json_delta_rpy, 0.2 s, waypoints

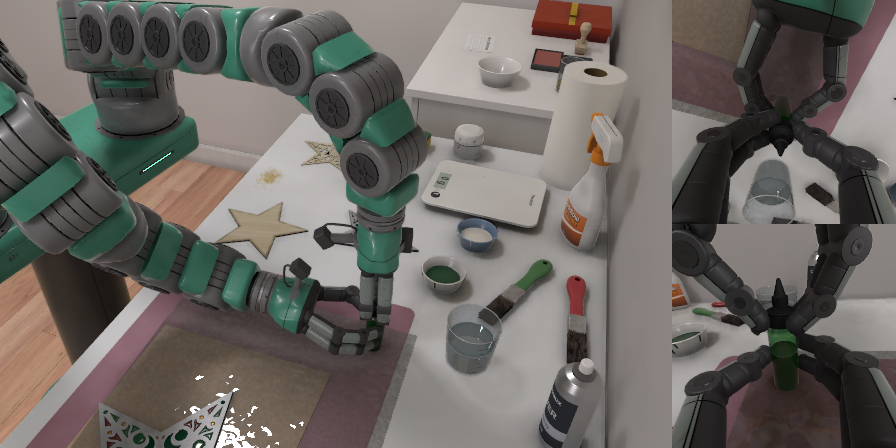R 726 -51 42, 96 24 -17, 24 -97 0, 20, tips 0 -19 145, 12 18 147, -12 19 147. L 729 -48 85, 0 0 -100, -40 92 0, 13, tips 0 16 145, 12 -11 146, -12 -19 147. Camera 964 -598 678, -38 70 -61, 88 48 0

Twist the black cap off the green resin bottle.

{"right": {"position": {"x": -0.1, "y": -0.7, "z": -0.8}, "rotation": {"roll": 0.1, "pitch": 0.1, "yaw": -0.3}, "grip": 0.05, "thumb": {"thumb_x": 0.0, "thumb_y": 20.5, "thumb_z": -9.0}, "index": {"index_x": 0.0, "index_y": -19.5, "index_z": -8.0}, "middle": {"middle_x": 0.0, "middle_y": -19.0, "middle_z": -8.0}}, "left": {"position": {"x": -0.9, "y": -0.6, "z": 0.0}, "rotation": {"roll": 0.0, "pitch": 0.0, "yaw": 2.3}, "grip": 0.00, "thumb": {"thumb_x": 0.0, "thumb_y": -20.5, "thumb_z": -10.0}, "index": {"index_x": 0.0, "index_y": 9.0, "index_z": -4.0}, "middle": {"middle_x": 0.0, "middle_y": 26.6, "middle_z": -12.1}}}
